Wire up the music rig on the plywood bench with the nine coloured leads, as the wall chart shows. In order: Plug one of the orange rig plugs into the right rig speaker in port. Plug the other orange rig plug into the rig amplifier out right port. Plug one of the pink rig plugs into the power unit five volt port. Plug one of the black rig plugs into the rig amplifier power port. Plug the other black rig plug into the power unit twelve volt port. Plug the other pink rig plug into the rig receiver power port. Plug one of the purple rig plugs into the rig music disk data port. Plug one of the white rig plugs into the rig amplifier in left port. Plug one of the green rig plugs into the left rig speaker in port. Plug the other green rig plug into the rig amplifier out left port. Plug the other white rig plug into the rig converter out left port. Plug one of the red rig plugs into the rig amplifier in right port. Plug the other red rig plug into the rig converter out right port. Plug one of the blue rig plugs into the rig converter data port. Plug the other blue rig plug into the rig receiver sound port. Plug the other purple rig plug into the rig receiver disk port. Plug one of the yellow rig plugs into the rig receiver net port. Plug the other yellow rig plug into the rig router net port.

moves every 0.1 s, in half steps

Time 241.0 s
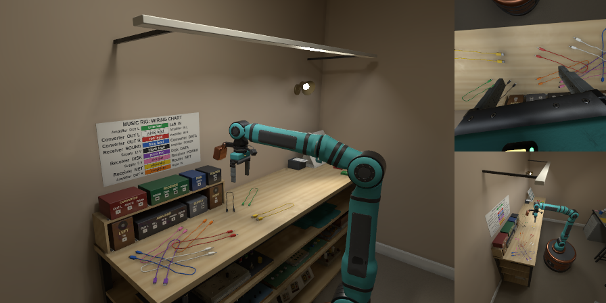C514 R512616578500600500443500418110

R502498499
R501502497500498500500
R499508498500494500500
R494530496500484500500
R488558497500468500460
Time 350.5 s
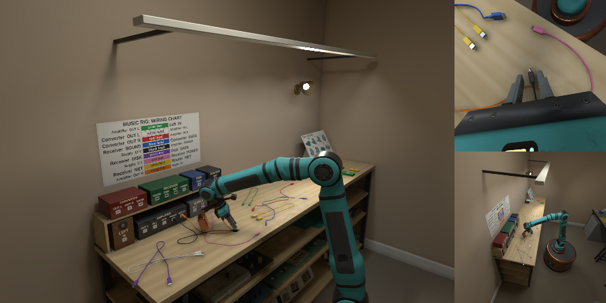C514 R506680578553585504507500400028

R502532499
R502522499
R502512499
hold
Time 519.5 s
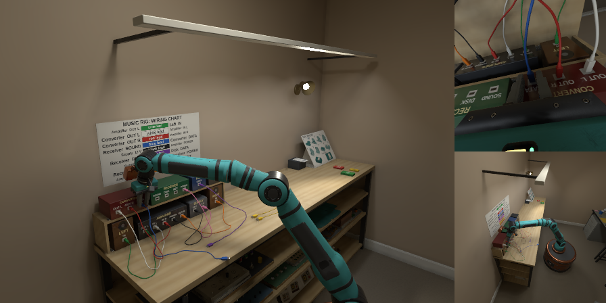C514 R398641561479596520431499428025

hold
hold
hold
hold
R506492498
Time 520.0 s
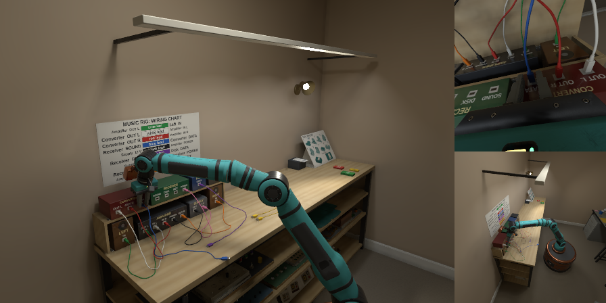C514 R398641561479596520431500428025

R508486494
R517472488500498500500
R529462481499498498508
R552466469495494493500
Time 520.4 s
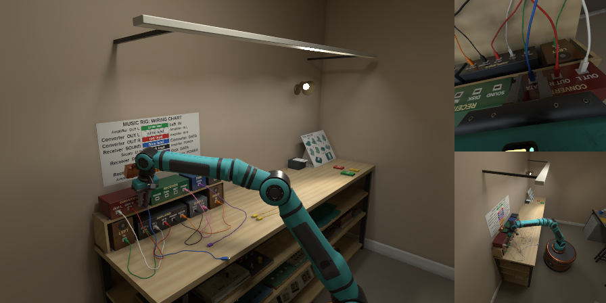C514 R401637558479596519431500427033

R576482459491488489500
R605510450486480482500
R629534445481474476500
R647552441478470470500
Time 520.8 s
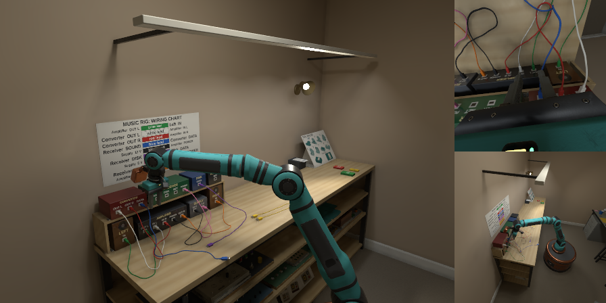C514 R417640550488599510440500420033

R656562437477468466500
R660564438478466464500
R662566437480466463500
R663566439482466462500
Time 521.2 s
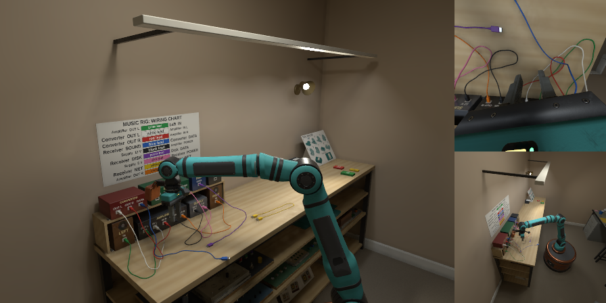C514 R443651539507600497456500410033

R663564439483466461500
R662564441485466461500
R662564441487466460500
R658568443489466459500
